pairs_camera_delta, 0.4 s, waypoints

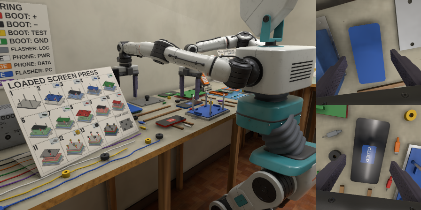R 180 -52 1349, 1 96 28, 70 20 -68, 95. L -166 -46 1274, 1 96 29, 78 -19 60, 95. Base. Camera 390, -1 -96 -28

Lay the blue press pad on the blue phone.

R: position x=+4 y=+37 z=+18 | L: position x=+0 y=+0 z=+0 | base forward=+0 left=+0 turn_left=+0.0
